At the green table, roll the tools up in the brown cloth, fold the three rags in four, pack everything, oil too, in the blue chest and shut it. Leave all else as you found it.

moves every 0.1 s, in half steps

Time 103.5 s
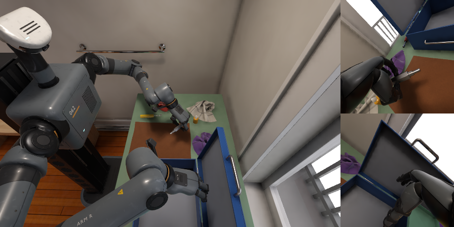C549 R509641294500600500600500496096t517487622i529606623m506607625r482607621e413602243 L509684383500600500416500554006t517469607i525438608m506455563r487458556e440648472

L463504497500474500500
L463504497500474500500
L463506497501474502500
L462510498501474502500
L463512497500474500500
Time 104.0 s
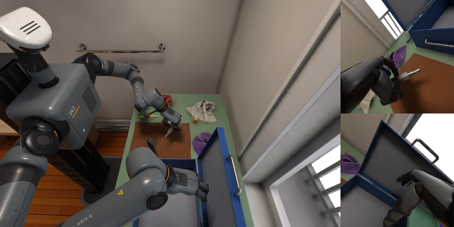C549 R509641294500600500600500496096t517487622i529606623m506607625r482607621e413602243 L499685383500600500405500532006t517469607i525438608m506455563r487458556e436654470

L463516497500476500500
L463518499500476500500
L463520499500474500500
L465522498500474500500
L467524498501476502500
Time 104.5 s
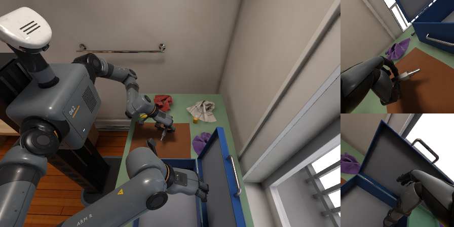C549 R509641294500600500600500496096t517487622i529606623m506607625r482607621e413602243 L489691382500600500400500509006t517469607i525438608m506455563r487458556e430661467

L467526498501476502500e488518486
L469524500500478500500
L472522500500480500500
L477520501500482500500
L482516500500486500500
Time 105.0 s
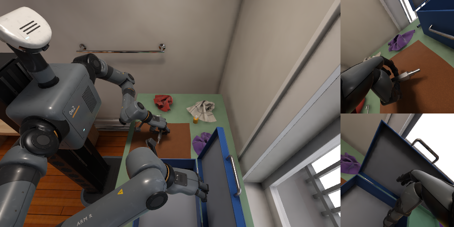C549 R509641294500600500600500496096t517487622i529606623m506607625r482607621e413602243 L482697382500600500401500489006t517469607i525438608m506455563r487458556e426666463

L484514500500490500500
L487512500500492500500
L491508502500494500500
L494504502501496502500
hold
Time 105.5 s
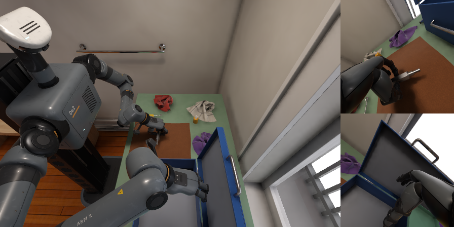C549 R509641294500600500600500496096t517487622i529606623m506607625r482607621e413602243 L479699382499600500401499483006t517469607i525438608m506455563r487458556e424668462

L499500498500498500500
hold
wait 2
L500502500
L500506500
L500510500
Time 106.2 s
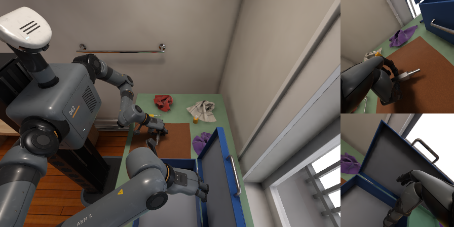C549 R509641294500600500600500496096t517487622i529606623m506607625r482607621e413602243 L479700382499600500402499483006t517469607i525438608m506455563r487458556e424668462

L500510500
L500510500
L500510500
L500510500
L500508500500500497500
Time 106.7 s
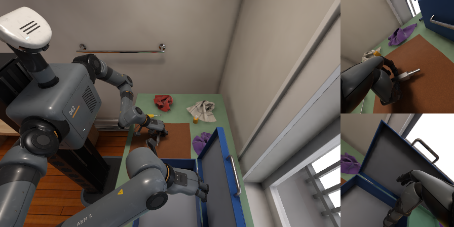C549 R509641294500600500600500496096t517487622i529606623m506607625r482607621e413602243 L479703382499600500402499483006t517469607i525438608m506455563r487458556e423669462

L500508500
L500508500
L501510502
L500510500
L500510500
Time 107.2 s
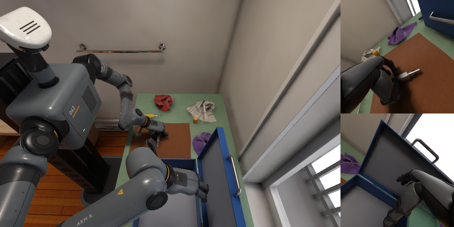C549 R509641294500600500600500496096t517487622i529606623m506607625r482607621e413602243 L479705382500600500402500483006t517469607i525438608m506455563r487458556e422669462

L500508500500498500500
L500508500
L500508500
L500510500
L500510500
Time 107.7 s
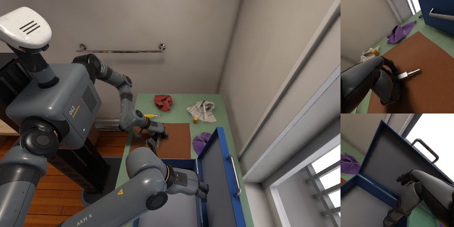C549 R509641294500600500600500496096t517487622i529606623m506607625r482607621e413602243 L480707382501600500402501482005t517468606i525438608m506455563r487458556e422669462

L500498500
hold
hold
hold
Lt502493498i500506498r500499500
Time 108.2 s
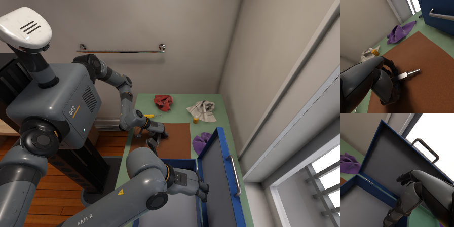C549 R509641294500600500600500496096t517487622i529606623m506607625r482607621e413602243 L480707382500600500402500482005t517468606i525438608m506455563r487458556e422669461

hold
Lt502494498i500505498m500500501
L498500501t501500500i500501500m500501504r500501504
Lt501506501i501495501m500500506r500502507
Lt501508502i501493501m500502508r500501507
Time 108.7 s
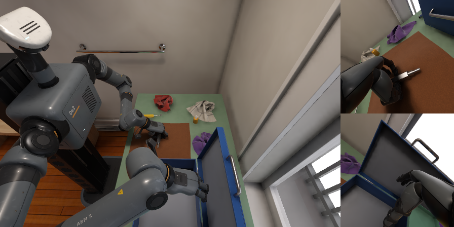C549 R509641294500600500600500496096t517487622i529606623m506607625r482607621e413602243 L479707382500600500402500482009t517471607i526436608m506456568r487459562e422669462

L500500500t500508502i501493501m500501507r500501506
Lt500507500m500500505r500501504
L500500500i500499500
Lt500504500
Lt499500500
Lt500498500m500500501
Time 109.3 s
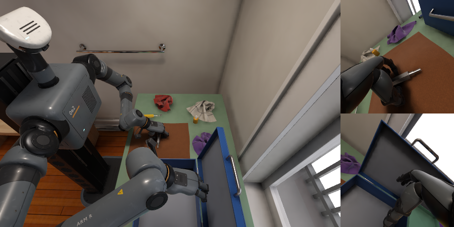C549 R509641294500600500600500496096t517487622i529606623m506607625r482607621e413602243 L479707382500600500402500482018t517478608i526431609m506456574r487460567e422669462

hold
L500496500
L498490501498500501500
L500480500
L500470500
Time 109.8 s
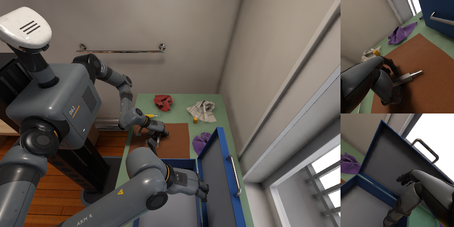C549 R509641294500600500600500496096t517487622i529606623m506607625r482607621e413602243 L479704382500600500402500482017t517477607i526431609m506456575r487460567e422669462

L500462500
L500460500
L501460502500502500500
L502462506500506500500
L505464512500508500500e513484515
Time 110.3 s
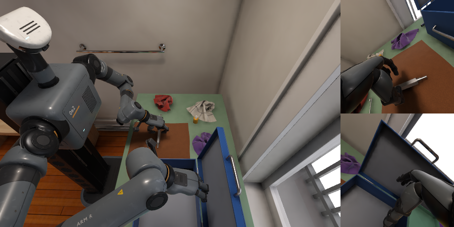C549 R509641294500600500600500496096t517487622i529606623m506607625r482607621e413602243 L480693383500600499401500484017t517477607i526431609m506456575r487460567e424669461

L506464516500514500500
L508466522500518500500
L510468525500520500500
L510474525500518500500
L508482519500514500500
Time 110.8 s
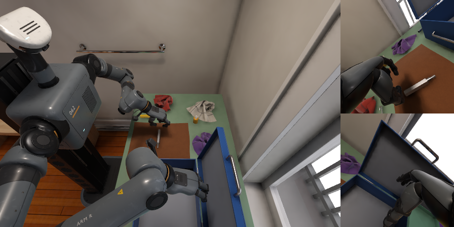C549 R509641294500600500600500496096t517487622i529606623m506607625r482607621e413602243 L482685389500600499400500500017t517477607i526431609m506456575r487460567e424662470

L505490512500510500500
L501496504
hold
hold
Lt501493501i500503501m500501501
Lm500499503
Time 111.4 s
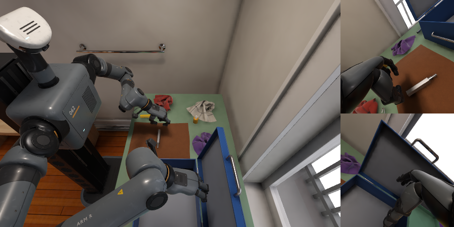C549 R509641294500600500600500496096t517487622i529606623m506607625r482607621e413602243 L483684390500600499400500503012t518474608i526432610m506457576r487460567e423660472

Lt501493501m500499503
Lt501495501i500503501m500499503
Lt500497501m500499503
Lt500499502i500503501m500499503
Lt500500503m500499503
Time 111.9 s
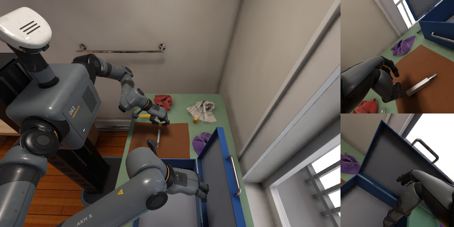C549 R509641294500600500600500496096t517487622i529606623m506607625r482607621e413602243 L483684390500600499400500503006t519468610i525436611m506455581r487460567e423660472

Li500501501m500498503
Lt499501503i500500501m500498503
Lt499501503m500498503
Lt499502502i500499501m500498503
Lt500501502i500499501m500498503
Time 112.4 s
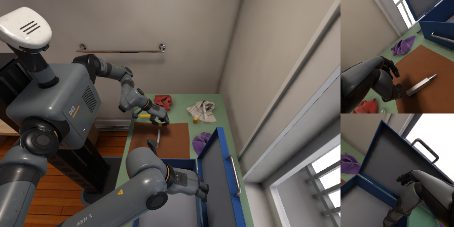C549 R509641294500600500600500496096t517487622i529606623m506607625r482607621e413602243 L483684390500600499400500503009t518469615i525436613m506452586r487460567e423660472

Lt500501502i500499501m500498503
L504498499499502498500t500501502i500499501m500498503
L509496498497502500500i500499501m500498503
L515494496493504498500t499501501i500499501m500498503
L521492491490506498500t499501501i500499501m500498503
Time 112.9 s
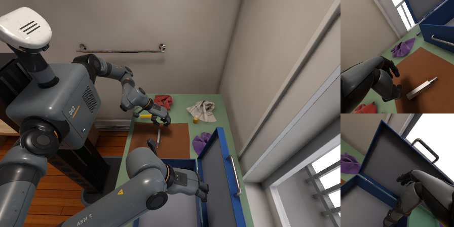C549 R509641294500600500600500496096t517487622i529606623m506607625r482607621e413602243 L485683389501600496400501506013t517471617i525435614m506449591r487460567e423660472

L527488488486510496500t500501501i500499501m500498503
L534486485483512496500t500501501i500499501m500497503
L543486483481514495500t500501501i500499501m500497503
L549484478478514495500i500499501m500497503
L550486476476514496500i500499501m500497503
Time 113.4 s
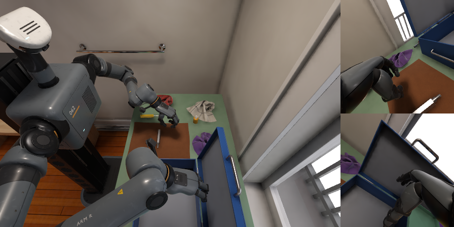C549 R509641294500600500600500496096t517487622i529606623m506607625r482607621e413602243 L496680383503598479402506517017t517472619i526433616m506445595r487460567e424659473

L552486472476516496500t500501501i500499501m500497503e514494498
L552490472479514497500t499502502i500499501m500498503
L552492472479512497500t499503502i500499501
L551494471480512498500t499503502i500498501m500499502
L550496469483510498500t499503502m500499502
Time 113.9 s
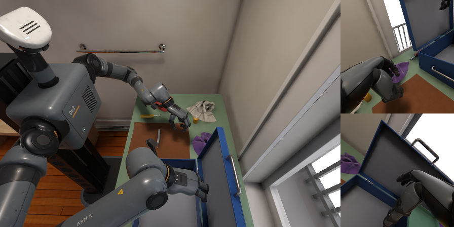C549 R509641294500600500600500496096t517487622i529606623m506607625r482607621e413602243 L510677375501592461405512527023t516476621i526431617m506442599r487460567e430659470

L550498466484508500500t500503502i500499501
L550500466487506500500i500499501m500500502
L550502466487506500500t500502501i500499501m500500502
L550506463487506500500i500499501
L552508462488504502500i500499501m500499502
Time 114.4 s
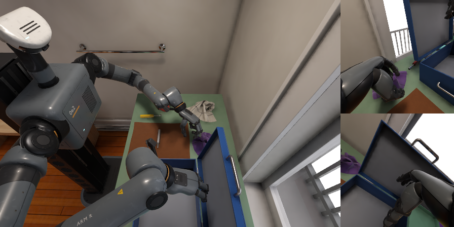C549 R509641294500600500600500496096t517487622i529606623m506607625r482607621e413602243 L523678365497587450406515532028t515479623i526429619m506442602r487460567e439659462

L552510462490504500500i500499501
L551512461490504500500i500498501m500499502
L549514459490502500500
L546516459492502499500i500498501m500500502
L542516457494502499500m500500502
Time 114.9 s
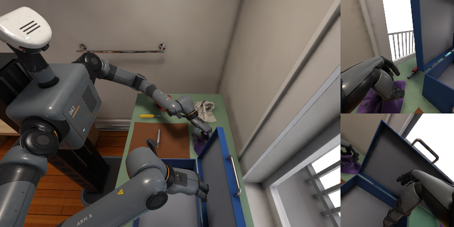C549 R509641294500600500600500496096t517487622i529606623m506607625r482607621e413602243 L536681354494582443407517533030t515480623i526426621m506440605r487460567e449658451

L538516455496502501500i500499501m500499502
L534518456497500500500i500499501m500499502
L528522456i500498501m500499502
L523524455499500498500i500498501
L520528455i500498501m500499502
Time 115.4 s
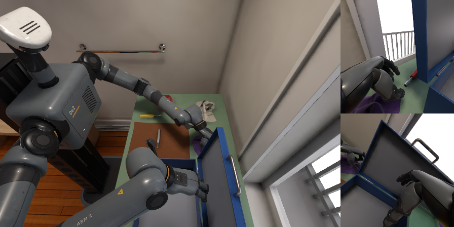C549 R509641294500600500600500496096t517487622i529606623m506607625r482607621e413602243 L544687341493581441408517534032t515480623i526424622m506439608r487460567e456657438

L517530455i500498501
L514530457i500498501m500499502
L509528464i500498501
L505524472i500498501m500499502
L505518478i500498501
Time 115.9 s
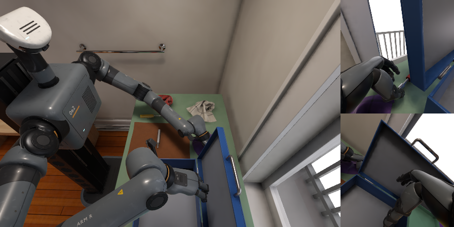C549 R509641294500600500600500496096t517487622i529606623m506607625r482607621e413602243 L547695332493581441408517534034t515480623i527420624m506438611r487460567e458656426

L503512485i500498500m500499502
L502508490i500497500
Lm500499502
hold
Lm500499502
hold
Li501495500m500503501
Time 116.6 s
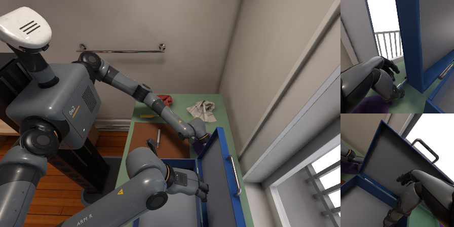C549 R509641294500600500600500496096t517487622i529606623m506607625r482607621e413602243 L548696330494581441408517534037t515480623i527417624m506436615r487460567e458655423

Li500500501m500496502
Li500500501m500495502
Li500501501m500495502
Li500498500m500497502
hold
Li500498500m500498501
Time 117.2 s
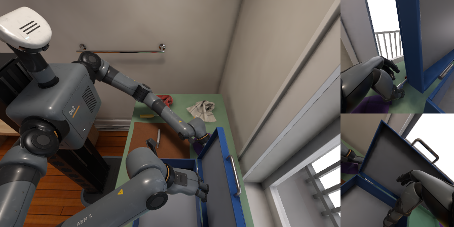C549 R509641294500600500600500496096t517487622i529606623m506607625r482607621e413602243 L548696330494581441408517534041t515480623i527413625m506430619r487460567e458655423

Lm500499501
Lm500499501
Li500499500m500499501
Lm500499501
Lm500499501
Lm500499501
L499500498m500499501
L500502497m500499501
L500506497m500499501
L500508497m500499501
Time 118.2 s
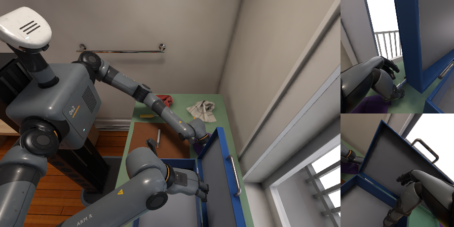C549 R509641294500600500600500496096t517487622i529606623m506607625r482607621e413602243 L548697329494581441408517534043t515480623i527412625m506427622r487460567e458655422

L500508497m500499501
L499508496m500499501
L499508496m500499501
L499508498500498500500m500499501
L499506498m500499501
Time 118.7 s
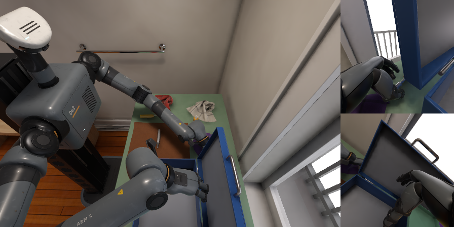C549 R509641294500600500600500496096t517487622i529606623m506607625r482607621e413602243 L548699329494581442407517533044t515480623i527412625m506425624r487460567e458656421

L499508498m500499501
L500508500m500499501
L500508500
L500508500
L500508500
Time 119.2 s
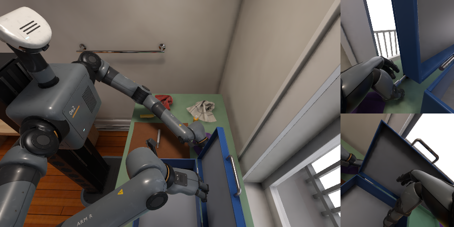C549 R509641294500600500600500496096t517487622i529606623m506607625r482607621e413602243 L547701328494581441407517533045t515480623i527412625m506424625r487460567e458656420

L500506500
L500506500
L500500500
hold
hold
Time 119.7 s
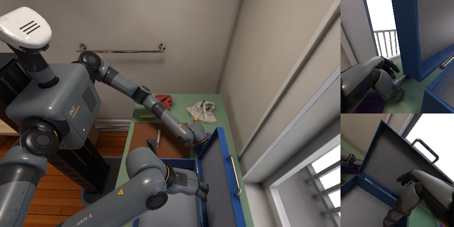C549 R509641294500600500600500496096t517487622i529606623m506607625r482607621e413602243 L547702328494581441407517533045t516479623i527412625m506424625r487460567e458656420

hold
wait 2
Lt501492500m500503501
Lt501494500
Lt501494501m500503501
Lt501494500m500503501
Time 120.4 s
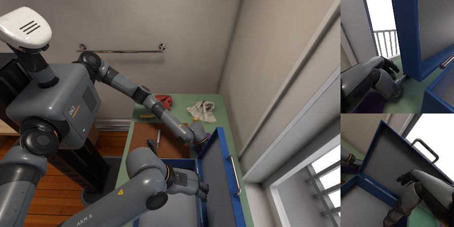C549 R509641294500600500600500496096t517487622i529606623m506607625r482607621e413602243 L547702328494581441407517533036t517473624i527412625m506427626r487460567e458656420

Lt501494500m500503501
Lt501493499m500503501
Lt501493499m500503501
Lt501493499m500503500
Lt501494500m500504500
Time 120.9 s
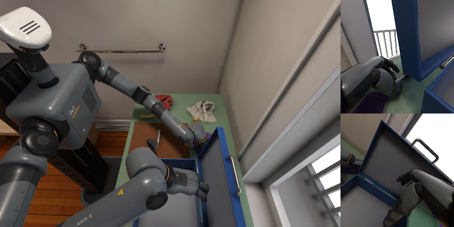C549 R509641294500600500600500496096t517487622i529606623m506607625r482607621e413602243 L547702328494581441407517533024t518462623i527412625m506432627r487460567e458656420

Lt500497500m500504500
Lm500504500
Lt500498499m500505499
Lt501496499
Lt501495498
Lt501494498
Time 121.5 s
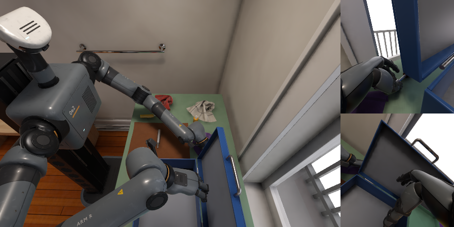C549 R509641294500600500600500496096t517487622i529606623m506607625r482607621e413602243 L547702328494581441407517533020t519460623i527412625m506435627r487460567e458656420

hold
Lt500495498
hold
hold
L500498503
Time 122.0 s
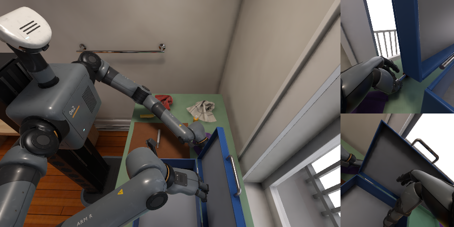C549 R509641294500600500600500496096t517487622i529606623m506607625r482607621e413602243 L547702328494581441407517533019t520458622i527412625m506434628r487460567e458656420

L499496506498502501500
L498494510
L497490513
L496490514
L496490514
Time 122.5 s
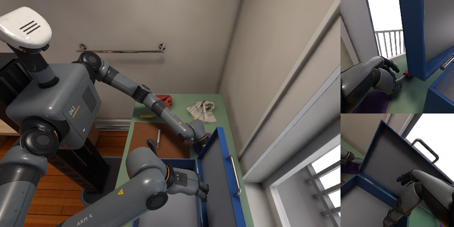C549 R509641294500600500600500496096t517487622i529606623m506607625r482607621e413602243 L547700331493580441407517534018t520458622i527412625m506434628r487460567e458656423

L494492515
L494492515
L496492517
L496492517
L493494516
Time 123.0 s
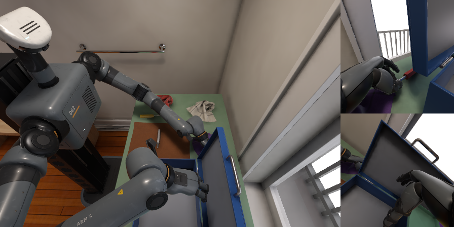C549 R509641294500600500600500496096t517487622i529606623m506607625r482607621e413602243 L546698335493580441407517534018t520458622i527412625m506434628r487460567e456658428

L494494515
L496496511
L496498508
hold
hold
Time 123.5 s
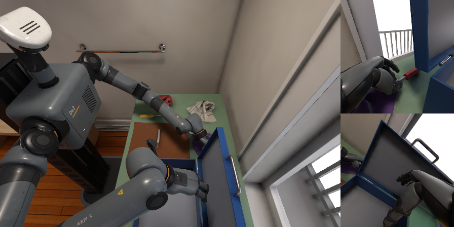C549 R509641294500600500600500496096t517487622i529606623m506607625r482607621e413602243 L545697338493580441407517534018t520458622i527412625m506434628r487460567e455658431

hold
L498498501
L497496503
L494494508
L492490512
L490486516
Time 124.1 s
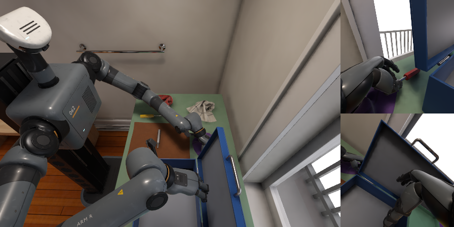C549 R509641294500600500600500496096t517487622i529606623m506607625r482607621e413602243 L544696339493580441407517534018t520458622i527412625m506434628r487460567e454659433

L488482517
L487480519
L486478517502500499500
L487476516
L486478514
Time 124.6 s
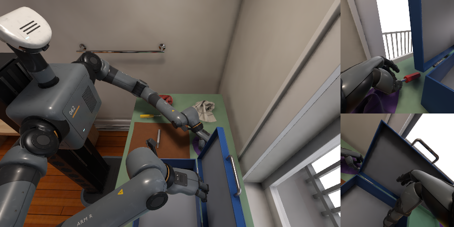C549 R509641294500600500600500496096t517487622i529606623m506607625r482607621e413602243 L540690344494581441407517533018t520458622i527412625m506434628r487460567e452660439

L486476514
L485474513
L486474512
L486474512t499505502
L488474510
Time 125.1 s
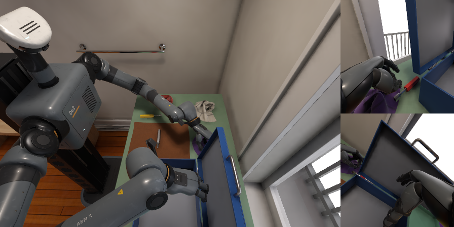C549 R509641294500600500600500496096t517487622i529606623m506607625r482607621e413602243 L537684347494581441407518534014t519456621i527412625m506438626r487460567e450660444

L492484506
hold
hold
L500500500t499509502i500497500m500506496
Lt499538502i501491500m500521469
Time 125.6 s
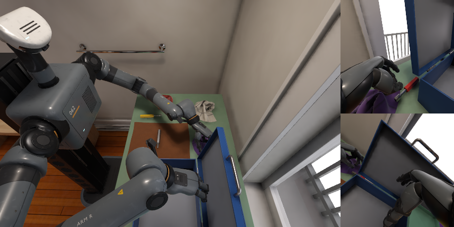C549 R509641294500600500600500496096t517487622i529606623m506607625r482607621e413602243 L536682348494581441407517534023t518466624i527410625m506443623r487460567e450660445

Lt499543501i501486500m500516451
Lt499538497i501487498
Lt500522496i501493499m500498481
Lt500511497i500496499
Lm500500498
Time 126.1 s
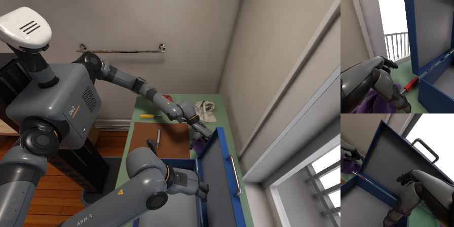C549 R509641294500600500600500496096t517487622i529606623m506607625r482607621e413602243 L536682348494581441407517534071t517512622i529394624m506456575r487460567e450660445

hold
hold
L500500500500498500500t500499500i500501500
Lt500494502i499507502
L500500497503496500500t500489501i499512501
L500500497504494502500t500485500i499515499
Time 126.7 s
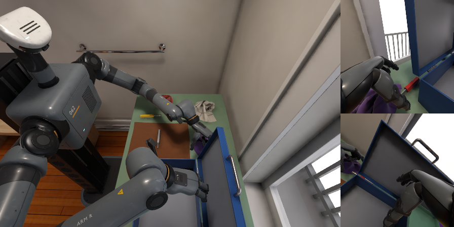C549 R509641294500600500600500496096t517487622i529606623m506607625r482607621e413602243 L536682348495582442407517532057t517504624i528405625m506456575r487460567e450660444

L502500499504492502500t500487496i499511496
L503502497504490502500t500488490i499510490
L502504496504488502500t500488486i499512486
L502506496507488502500t500489489i499511489
L502508496507488502500t500490493i499510494
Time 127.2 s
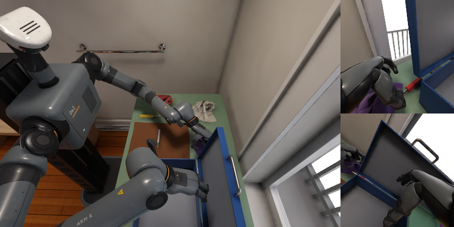C549 R509641294500600500600500496096t517487622i529606623m506607625r482607621e413602243 L537683347499584446404513523026t517483609i527425610m506456575r487460567e449662441

L502508496505486503500t500491497i499509498
L502510496505486503500t500491499i499506499
L502510496507486502500t500497500i499505500
L501510494507488502500t500495500i500504500
L501510494505488503500t500503500i500502500
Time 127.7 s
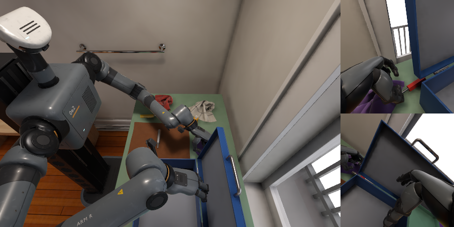C549 R509641294500600500600500496096t517487622i529606623m506607625r482607621e413602243 L537686346503587451401510512012t517474608i526435609m506456575r487460567e449664436

L501510494505486503500t500502500i500502500
L502512496505486503500t500498500
L501512494505488503500
L501512494505488503500t500499500i500501500
L501514494505486503500t501498499i500503499m500500499r500500499
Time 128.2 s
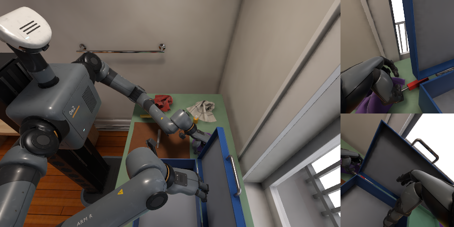C549 R509641294500600500600500496096t517487622i529606623m506607625r482607621e413602243 L538689345505589455400506500010t517473608i525436609m506456575r487460567e448665431

L501518494505486503500t500499500i500499500m500501500r500500501
L501520494505488503500i500499500r500500501
L499520496505488503500
L499522496505486503500e504496486
L501524494505486503500m500499500r500500499e509492490
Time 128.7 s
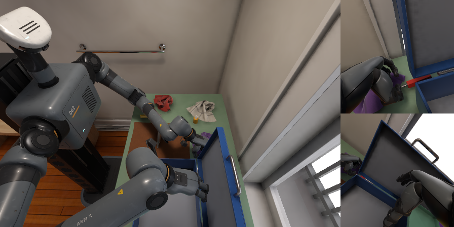C549 R509641294500600500600500496096t517487622i529606623m506607625r482607621e413602243 L538695343507592461401503488009t517472608i526436609m506457575r487460567e448665426

L501522494505488503500e511492491
L501522494504490505500e511492491
L500520497503492503500e511492494
L500514497503494503500e510490497
L500510500501494502500e510490500
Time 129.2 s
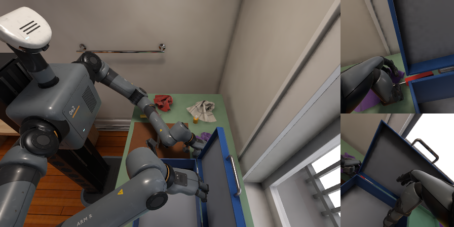C549 R509641294500600500600500496096t517487622i529606623m506607625r482607621e413602243 L538700342507593464402500480009t517472608i526436609m506456575r487460566e451663424

L500506500e510492502
hold
L500500500501500502500
hold
L499500498500500500500
